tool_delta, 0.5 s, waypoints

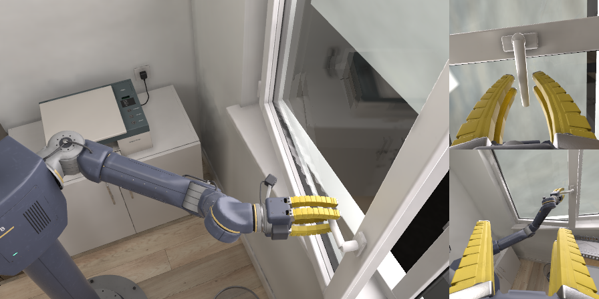R -384 692 267, 70 7 71, 64 40 -66, 110. L 240 802 454, 100 0 4, 0 100 0, 33. Camera 2269, 0 78 63, 100 0 0

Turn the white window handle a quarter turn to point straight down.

L500500500500500500467
